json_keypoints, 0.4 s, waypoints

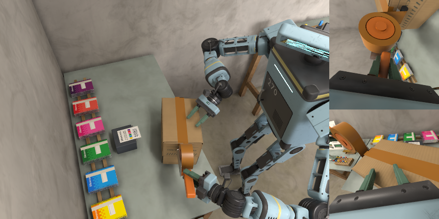R 488 11 238, 76 43 -50, 49 -87 0, 50. L 590 289 273, 62 -73 -28, 4 38 -92, 22. Base. Camera 770 656 1211, -13 -60 -79, -99 17 3
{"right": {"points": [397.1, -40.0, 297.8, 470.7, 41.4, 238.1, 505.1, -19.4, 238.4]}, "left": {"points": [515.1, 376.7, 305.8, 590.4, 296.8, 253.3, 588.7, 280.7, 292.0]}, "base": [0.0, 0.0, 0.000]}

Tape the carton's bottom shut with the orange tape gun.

{"right": {"points": [397.6, -40.0, 295.2, 471.0, 40.8, 234.4, 505.3, -20.0, 235.0]}, "left": {"points": [512.1, 311.3, 376.4, 587.7, 242.8, 312.4, 585.7, 229.6, 327.3]}, "base": [0.0, 0.0, -0.001]}
